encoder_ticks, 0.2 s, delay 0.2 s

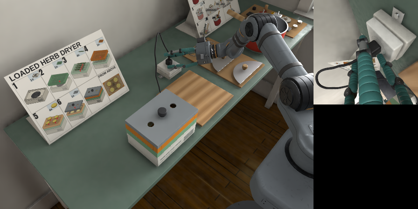R joints 41 -9 73 79 79 76 -97, 765 -165 80, 77 56 -30, -8 -38 -92, 60. Torso joints 730. Base. Camera 104 610 888, 46 -48 -74, -72 -69 0
2515,1951,2880,2942,2945,2913,946,60,730,0,0,2048

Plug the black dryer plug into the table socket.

2533,1951,2852,2982,2930,2924,927,60,730,0,0,2048
